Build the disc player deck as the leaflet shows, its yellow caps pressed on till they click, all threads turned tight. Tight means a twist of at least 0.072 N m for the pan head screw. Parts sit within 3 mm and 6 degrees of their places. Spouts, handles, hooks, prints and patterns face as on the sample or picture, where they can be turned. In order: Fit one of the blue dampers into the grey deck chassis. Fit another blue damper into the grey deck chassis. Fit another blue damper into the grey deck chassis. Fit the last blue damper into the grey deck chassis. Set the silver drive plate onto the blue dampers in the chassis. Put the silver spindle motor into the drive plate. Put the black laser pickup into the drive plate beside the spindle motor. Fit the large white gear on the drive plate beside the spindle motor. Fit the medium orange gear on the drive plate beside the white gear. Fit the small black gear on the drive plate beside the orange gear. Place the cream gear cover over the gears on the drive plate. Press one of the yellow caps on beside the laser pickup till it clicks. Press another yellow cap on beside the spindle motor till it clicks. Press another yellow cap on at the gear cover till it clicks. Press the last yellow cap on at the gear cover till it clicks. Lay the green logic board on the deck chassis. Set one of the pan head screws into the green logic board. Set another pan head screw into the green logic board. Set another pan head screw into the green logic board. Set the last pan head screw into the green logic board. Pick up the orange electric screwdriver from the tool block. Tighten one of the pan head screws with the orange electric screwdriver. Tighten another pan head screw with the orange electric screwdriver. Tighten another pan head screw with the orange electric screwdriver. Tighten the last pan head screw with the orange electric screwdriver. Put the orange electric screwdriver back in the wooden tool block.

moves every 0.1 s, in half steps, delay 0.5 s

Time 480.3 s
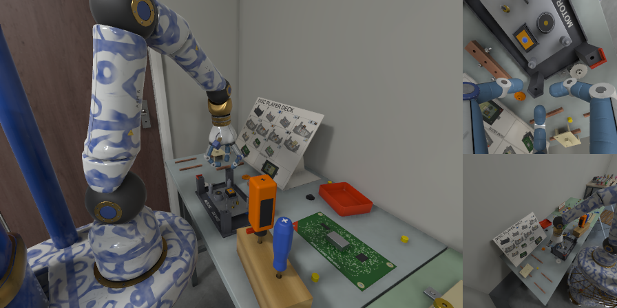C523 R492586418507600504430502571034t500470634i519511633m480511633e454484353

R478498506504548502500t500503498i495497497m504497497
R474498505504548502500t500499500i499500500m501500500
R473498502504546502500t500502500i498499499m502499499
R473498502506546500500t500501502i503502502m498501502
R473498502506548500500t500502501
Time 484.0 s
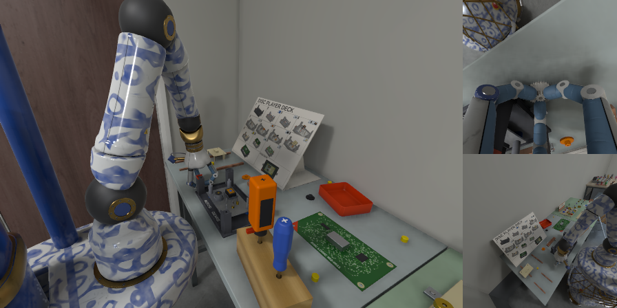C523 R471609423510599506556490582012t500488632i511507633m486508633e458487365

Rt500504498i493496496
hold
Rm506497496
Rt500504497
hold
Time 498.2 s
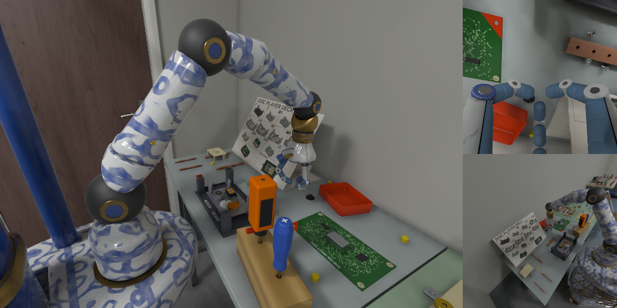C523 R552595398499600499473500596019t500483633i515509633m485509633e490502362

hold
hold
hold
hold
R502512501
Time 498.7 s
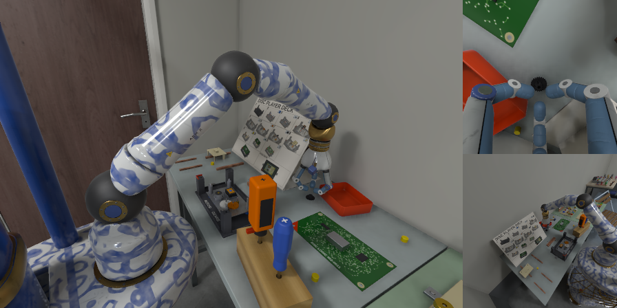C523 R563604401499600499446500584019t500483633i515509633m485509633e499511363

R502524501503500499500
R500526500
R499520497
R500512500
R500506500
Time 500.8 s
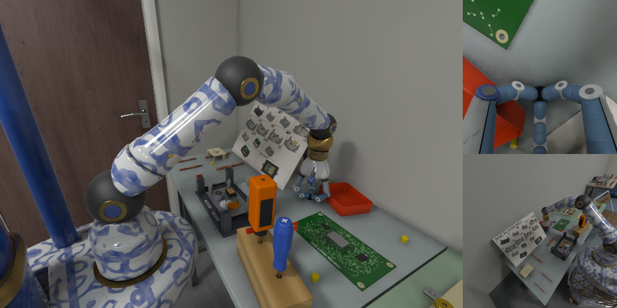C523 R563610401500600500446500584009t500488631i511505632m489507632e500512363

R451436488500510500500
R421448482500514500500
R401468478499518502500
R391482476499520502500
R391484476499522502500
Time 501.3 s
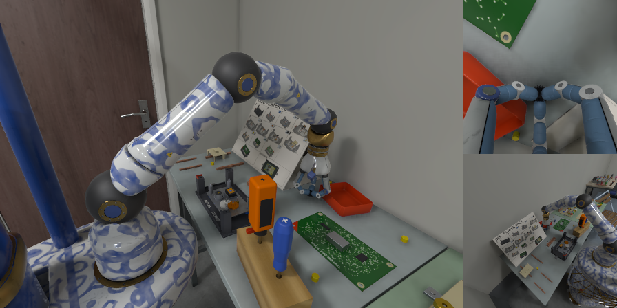C523 R561603400500600501448500585009t500488632i511506632m489506632e497508362

R390486474499522502500
R390486474499522502500
R391488476499520502500
R393490477498520504500
R401498478498518504500
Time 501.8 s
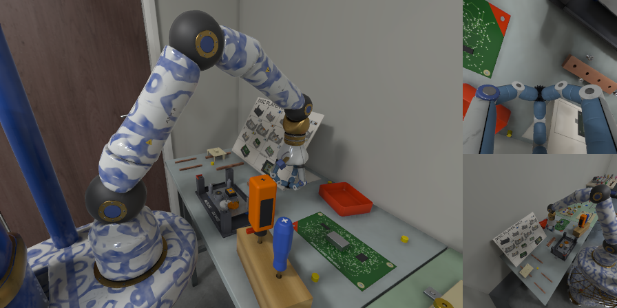C523 R537595395501600501462500592009t500488632i511506632m489506632e476492357

R415508480501516503500
R443520487501512503500
R470526494
R490518498499502502500
hold
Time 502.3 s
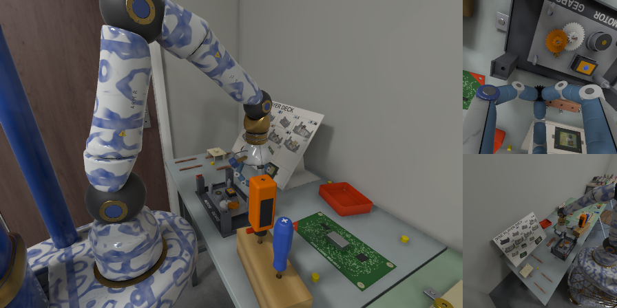C523 R509592389501600500479500598009t500488632i511506632m489506632e453483351

R498500499
hold
R500502500
R500508500499500502500
R500516500
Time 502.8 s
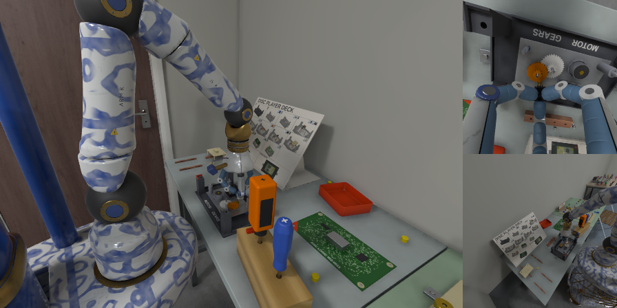C523 R501596387500600501485499599009t500488632i511506632m489506632e449483350

R500518500
R500518500t500504498i493498496
R500518500
R500518500t500503499i495499497m504497497
R501512498t500501499i498499499m502499499
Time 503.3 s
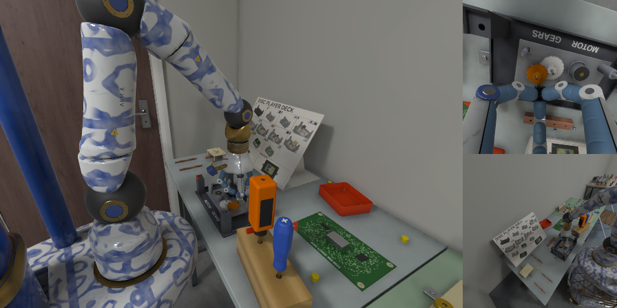C523 R501598387499600500485500599009t500488632i511506632m489506632e451483351

Rt500499500i501500500m500501500
R500502500t500498500i502500500m499501500
Rt500498500i502501500m498501500
Rt500497500i502501500m498501500
Ri502501500
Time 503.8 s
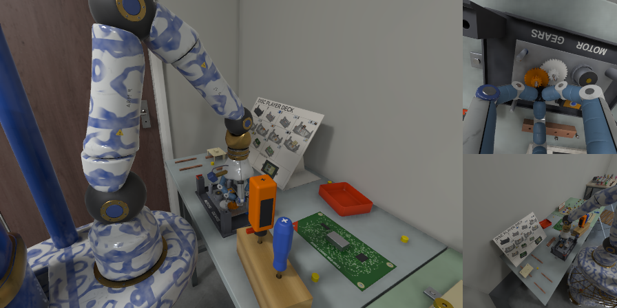C523 R501602387499600500485500599009t500488632i510506632m488506632e454483352

Rm498501501
Ri502501501
Rm498501501
Rt500499501
Rm498501501
hold
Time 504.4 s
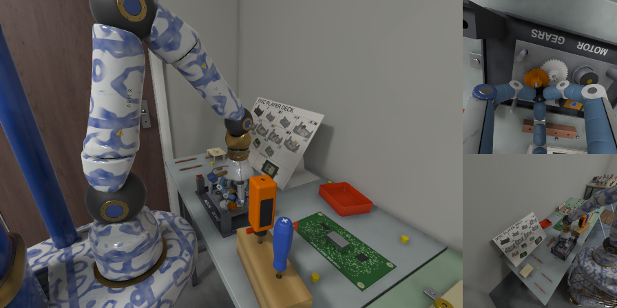C523 R501602387499600500485500599014t500484631i513507631m487507631e454484352

Rm499501501
hold
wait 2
R500484500
R498464504m499501502
R495442522500498500500m500500501
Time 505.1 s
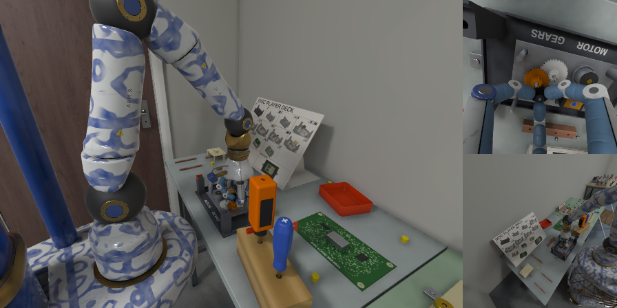C523 R501602387499600500485500599016t500484632i514508632m485508632e454483352

R492432546500496500500t500497500i503502500m498501500
R484452576498492499500t500495500i505503500m497502499
R478478599499490502500
R477496612499490502500
R477502614500490500500
R474504615503490499500
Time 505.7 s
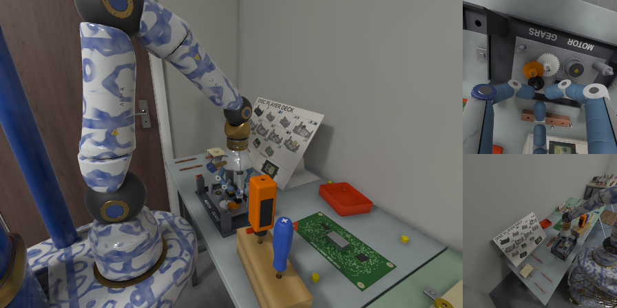C523 R500592392500600500484500599019t500483632i515508632m484509633e448482350

R475504613502490501500
R477504612502490501500
R477504614502490501500
R475504613503490499500
R475504613503490499500e534544570
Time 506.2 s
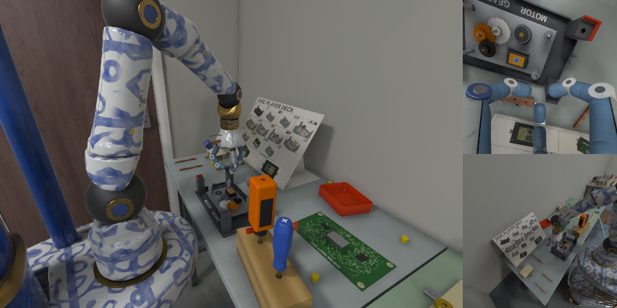C523 R495589419500600499475501597027t500478632i519511632m481511632e457486360

R477504612502490501500
R479504613502490501500
R477504612503490499500
R477506607503490499500
R480514596503490499500
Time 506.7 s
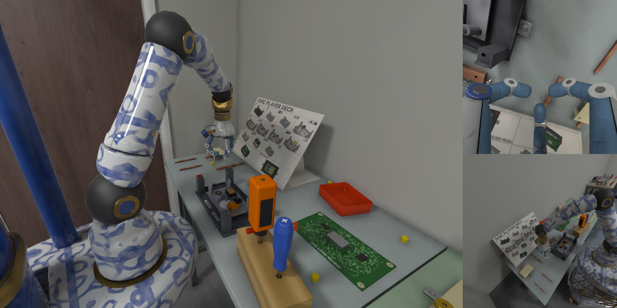C523 R488590449500600499467501594027t500478632i519511632m481511632e467495378

R483522582503492499500
R490528556
R494530530502498501500
R500520511
hold
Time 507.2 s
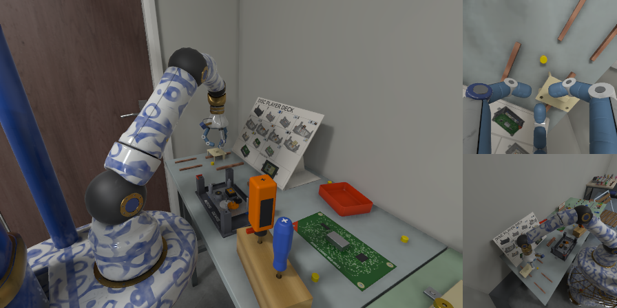C523 R483592476499600499458501591027t500478632i519511632m481511632e470511399

hold
hold
hold
R501512498501498498500
R501526498
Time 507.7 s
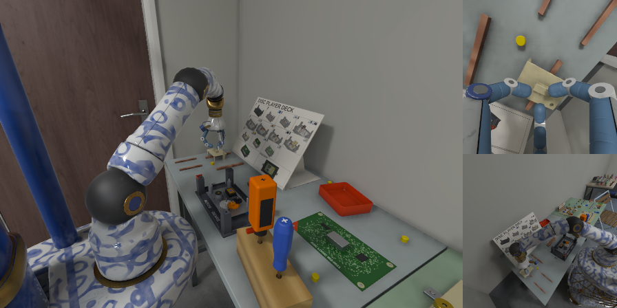C523 R481598485499600499457500590027t500478632i519511632m481511632e469519406

R501530498
R500524500
R500514500
hold
hold
Rt500503500i498499500m502499500
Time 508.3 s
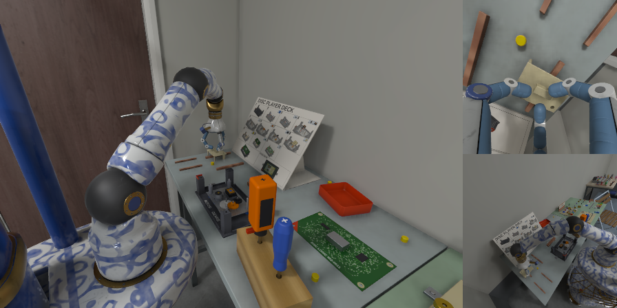C523 R481601484500600500456500590027t500478632i519511632m481511632e470520406

Rt500505500i496498500m504498500
hold
Rt500504500i496498500m504498500
Rt500503500i496498500m504498500
Rt500503500i496498500m504498500
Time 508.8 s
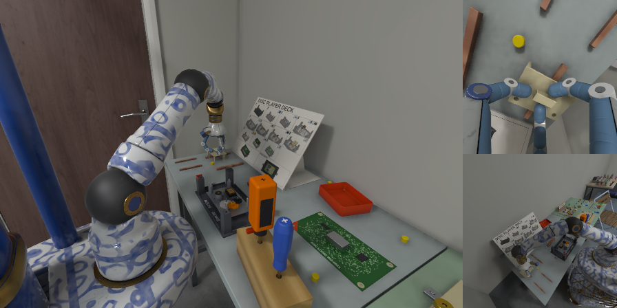C523 R481604484500600500456500590026t500479632i519511632m482511632e470520407

Rt500499500i500501500m500499500
Rt500501499i497499498m503498498
Rt500504497i494496495m506496495
Rt500506496i491495494m509495494
hold
hold
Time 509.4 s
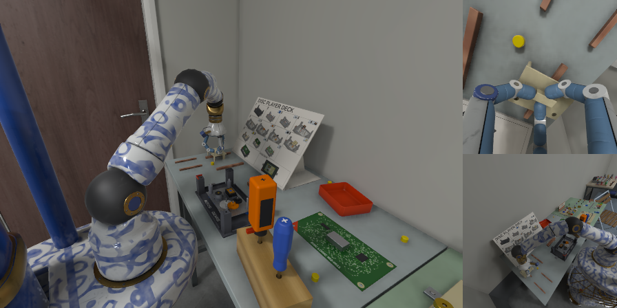C523 R481603484500600500456500590015t500485632i514508633m486508633e470520407

R500484500t500503498m509497494
R500464496500502500500
R502438484500508500500
R506424466500516500500t500502499m509498494
R511430437500528500500i491498494
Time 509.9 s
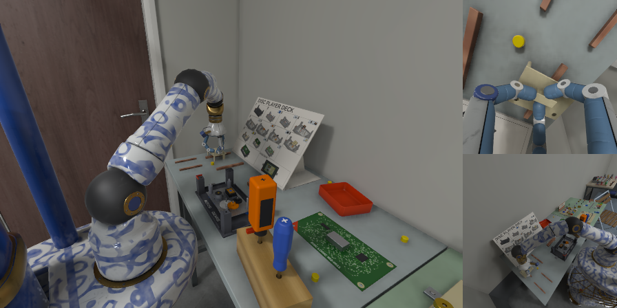C523 R481604484500600500456500590013t500487631i514506632m486506632e470520407

R514446413500538500500
R517468397498546499500
R517482390497548501500m510498494
R517490390499550502500i490498494m510499494
R518490388499550502500
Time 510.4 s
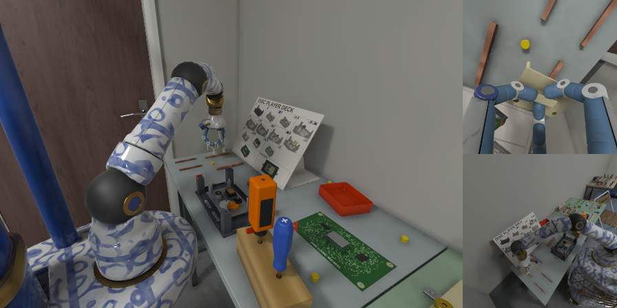C523 R482591479500600500463500593013t500487630i514506632m487506632e468510399

R516490388498550499500
R515490390497550501500t500502500
R517490390497550501500
R518490388497550501500t500501500
R518490388498550499500i489499494
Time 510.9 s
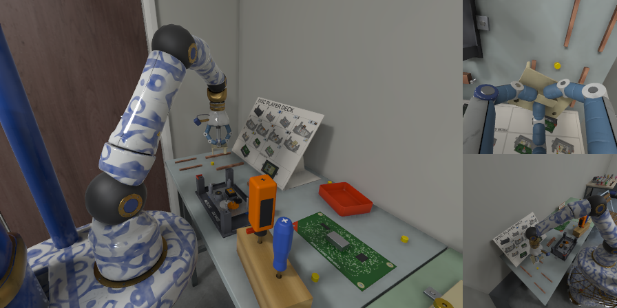C523 R486584453500600501504499600013t500487630i514506632m487506632e463493377

R517490390500550500500
R517490390499548502500m511498494
R517492390497548501500
R517494392497548501500
R517498397498546499500m511498493
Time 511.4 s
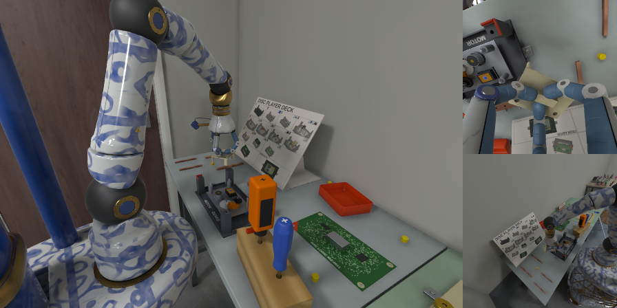C523 R490582424500600500547499588013t500487631i514506632m487507632e451484358

R515512411498540499500
R512526429497532501500
R508534456497520501500
R505532478498510499500
R500522494
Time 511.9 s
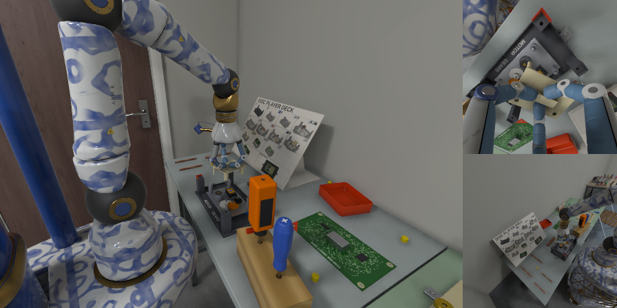C523 R494580396500600501580499560013t500487631i514506632m487507632e438482345

hold
R500500500m512499493
hold
Rt500500501
Rm511499493
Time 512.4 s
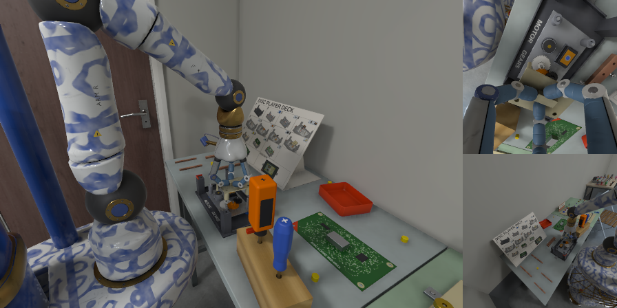C523 R496586382500600500590500543013t500487631i514506632m487507632e438482344

R498502499501500498500i489499494
R498506499503502493500t500500499
R496510498506504492500
R497514501
R500518500
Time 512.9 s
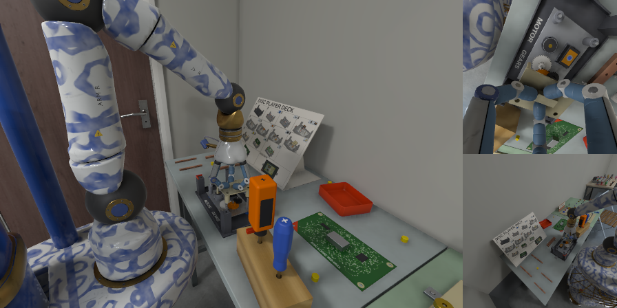C523 R496587382501600500590499543013t500487632i514506632m487507632e438482344

R502524501i488500493
R500528500t500503498i491497495m508496495
R500534500
R500532500
R498524499m509497494
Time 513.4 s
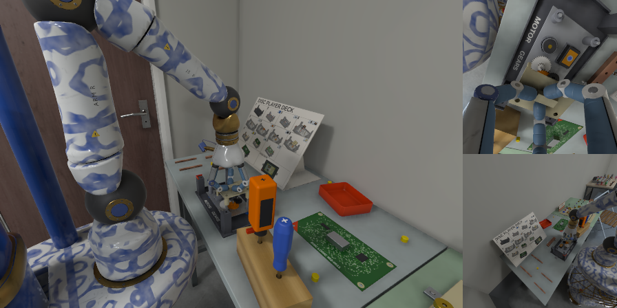C523 R496589383505600502591495541013t500486631i514506632m487507632e437482344

R498514499t500501499i496499497m505498497
R500506500t500501500i499500500m501500500
Rt500499500i501501500m499500500
Rt500498500i502501500m498501500
Rt500497500i502501500m497501500
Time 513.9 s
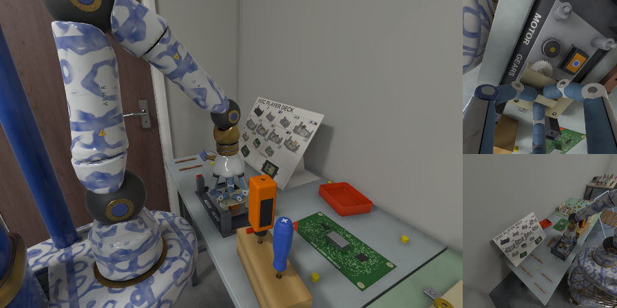C523 R496597383505600502591495541012t500487630i514506632m486506632e442482347

Rt500497500i502501500m497502500
hold
hold
hold
hold
R500492500
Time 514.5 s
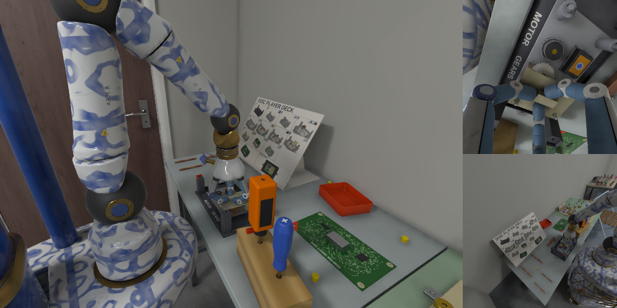C523 R496599382505600502591495541017t500485631i516507632m485507632e442482347

R500482500
R500470500t500499500i500501500
R502462501t500498501
R514458504498492499500t500498502i500502501m500501501
R527462507498484499500t500496502i502503501m498503501
R547478513497474501500t500491501i507505501m493505501
R561492519497466501500t500486502i512507502m488507502
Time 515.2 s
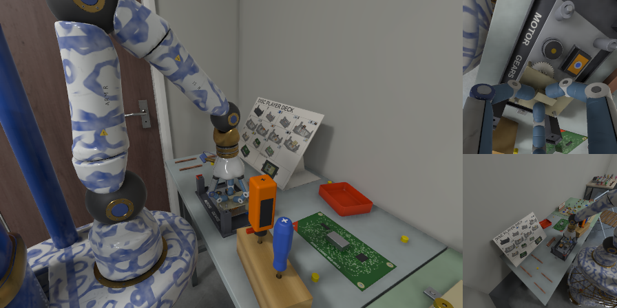C523 R496596383505600503591495541020t500483631i517508632m483508632e440482346

R569502522497462501500t500486506i515508508m485509508
R568502519498460499500t500484513i516509513m485509513
R568502519498460499500t500484511i516509511m485509511
R568502519498462499500t500483507i515509506m485509506
R567502521498462499500t500483502i515509502m485509502
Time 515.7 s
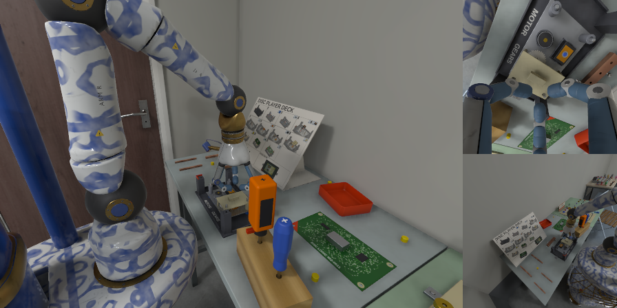C523 R503588384504600502584495553032t500476633i520512633m479512633e444482347

R568502519499460497500t500482500i514508500m486508500
R568502519499460497500
R568502519500462500500
R567502521500462500500
R567502521500462500500
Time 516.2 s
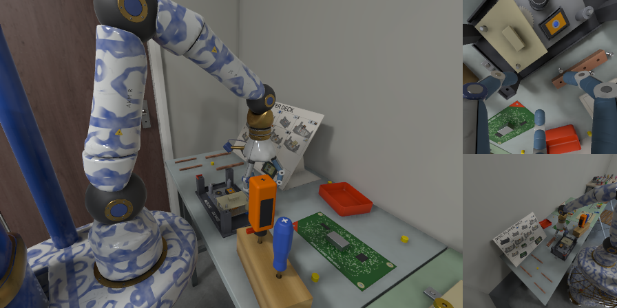C523 R521588390503600501561498579086t500450647i545526647m456526647e459485355

R567502521498460499500
R568502519498460499500
R568502519498462499500
R568502519501462498500
R568502519501462498500
